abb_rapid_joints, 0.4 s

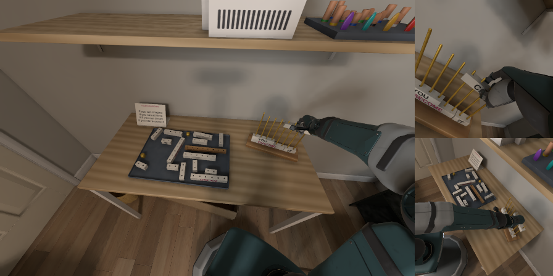R joints -11 13 110 6 4, 634 132 957, 23 9 -97, 96 13 24, 0, tips 19 57 116, 22 91 126, 5 30 94. Torso joints 487. Base. Head 35 49. Camera 3 218 1437, 54 38 -75, 58 -81 0
MoveAbsJ [-11.3,12.7,110.5,6.0,4.3], vmax, fine, tool0;
g_MoveTo 0.0;
Set_thumb [19.0,56.9,116.4];
Set_index [22.2,90.7,126.2];
Set_middle [5.2,30.4,94.1];
Set_torso [487.4];
Set_base [0.0,0.0,0.0];
Set_head [35.5,48.6];

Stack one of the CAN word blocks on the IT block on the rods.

MoveAbsJ [-11.2,17.9,114.0,-2.5,4.2], vmax, fine, tool0;
Set_thumb [20.2,63.4,112.6];
Set_index [21.3,85.3,126.1];
Set_middle [5.2,29.3,92.3];
